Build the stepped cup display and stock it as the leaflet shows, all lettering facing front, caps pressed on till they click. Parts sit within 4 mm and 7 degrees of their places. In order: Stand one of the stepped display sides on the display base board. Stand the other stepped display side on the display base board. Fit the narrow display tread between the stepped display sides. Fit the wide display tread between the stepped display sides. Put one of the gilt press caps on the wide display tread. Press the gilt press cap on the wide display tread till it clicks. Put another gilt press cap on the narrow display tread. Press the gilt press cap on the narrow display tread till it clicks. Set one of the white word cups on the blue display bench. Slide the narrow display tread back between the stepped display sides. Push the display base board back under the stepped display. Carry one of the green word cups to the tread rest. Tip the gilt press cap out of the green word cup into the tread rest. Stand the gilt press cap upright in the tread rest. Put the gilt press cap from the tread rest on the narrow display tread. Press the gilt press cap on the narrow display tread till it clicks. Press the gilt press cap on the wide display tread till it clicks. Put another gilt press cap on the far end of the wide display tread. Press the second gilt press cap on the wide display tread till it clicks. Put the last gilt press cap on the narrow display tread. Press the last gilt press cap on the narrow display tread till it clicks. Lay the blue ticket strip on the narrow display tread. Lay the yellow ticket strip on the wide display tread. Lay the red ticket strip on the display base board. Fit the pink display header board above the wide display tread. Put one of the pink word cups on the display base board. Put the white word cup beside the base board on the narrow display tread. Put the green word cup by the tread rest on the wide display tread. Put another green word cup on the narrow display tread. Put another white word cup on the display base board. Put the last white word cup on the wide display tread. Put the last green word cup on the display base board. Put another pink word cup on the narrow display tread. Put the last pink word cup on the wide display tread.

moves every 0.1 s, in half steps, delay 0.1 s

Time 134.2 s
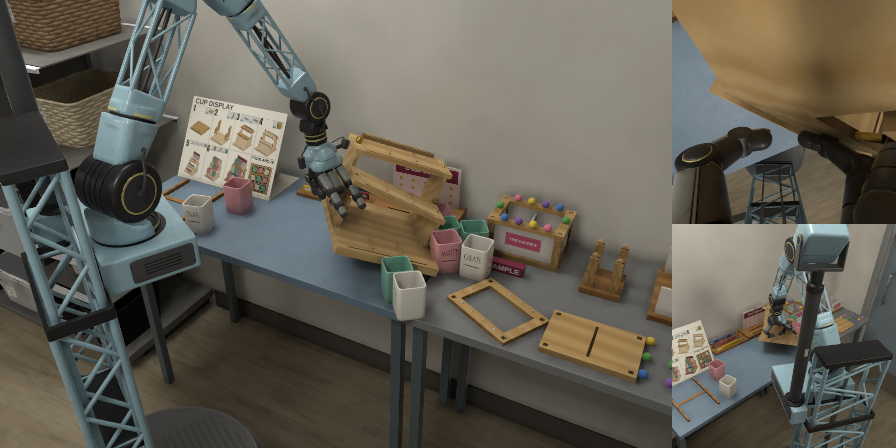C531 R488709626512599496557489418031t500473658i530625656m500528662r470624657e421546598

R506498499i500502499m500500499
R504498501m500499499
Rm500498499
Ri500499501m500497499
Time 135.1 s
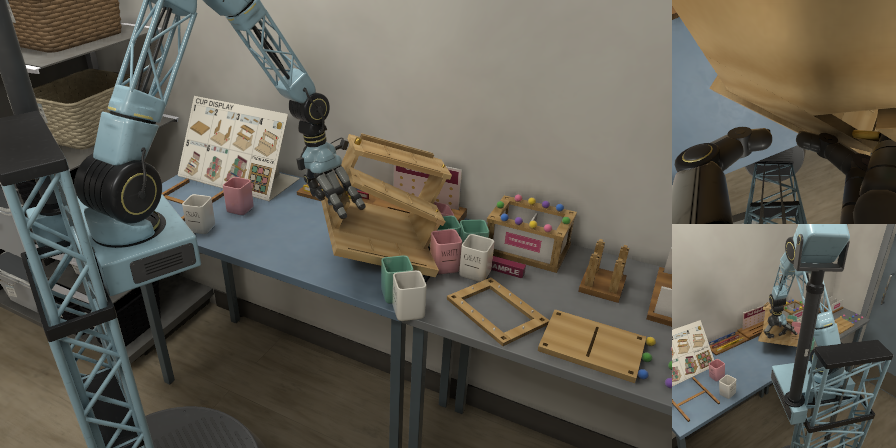C531 R487709626512599496557490419028t500473658i530627655m500525660r470624657e421546597

R501506504498494500500
R498506502496496501500
R498508502496496501500i500499500
R499508504498496498500
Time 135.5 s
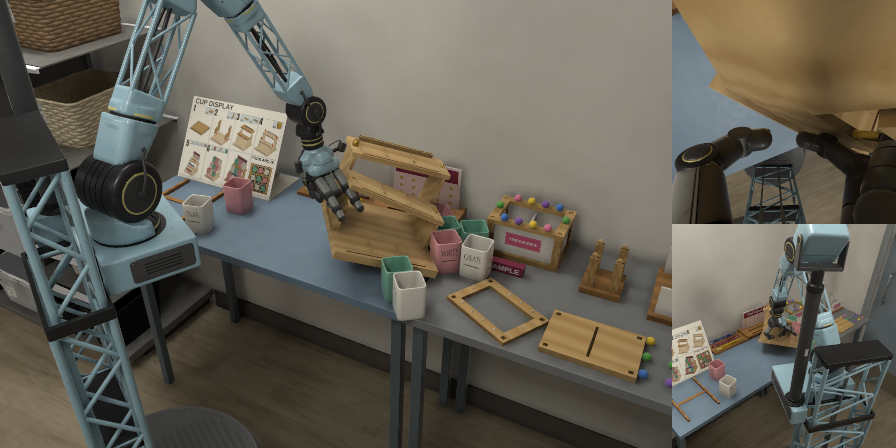C531 R486711625514599497557489419028t500473658i530626655m500525660r470624657e421546599

R501506504498494498500
R499508504498494498500i500498502
R499508504i500498501
R499508504498494498500
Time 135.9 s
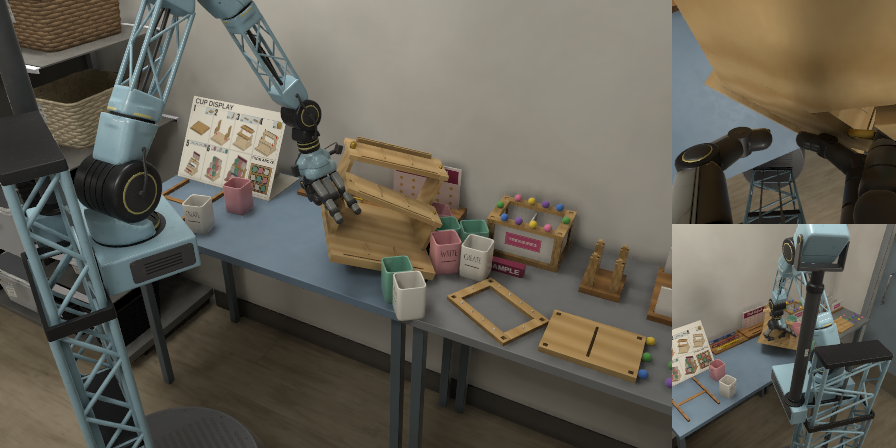C531 R485713625517598497557488419028t500473658i530623659m500525660r470624657e419546600

R499508504
R499510504498496498500
R501510506i500503496
R499510506498496500500i500507493
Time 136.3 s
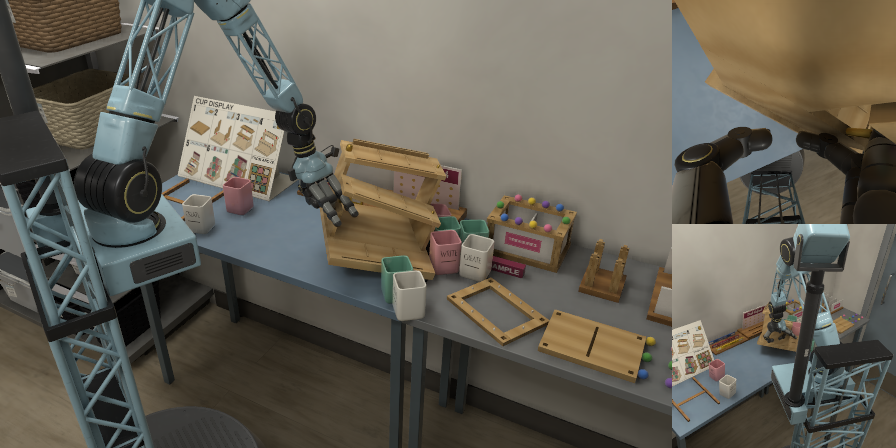C531 R483715625521598498556486419028t500474658i530619662m500525660r470624657e418547603

R501508504498494500500
R501510504498494500500i500508492
R499508504496496501500i500503495
R501504504496496501500i500503495
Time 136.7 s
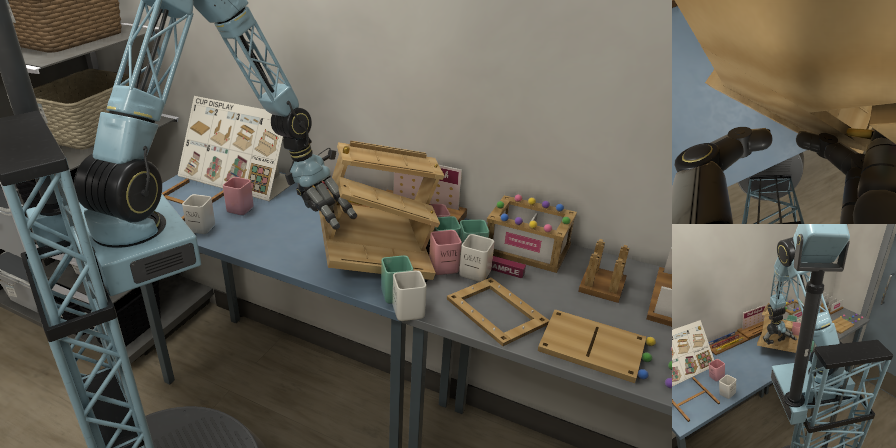C531 R482717625524597498556485419028t500474658i530622660m500525660r470624657e416548605

Ri500504494
Ri500505493
Ri500507491
Ri500508490
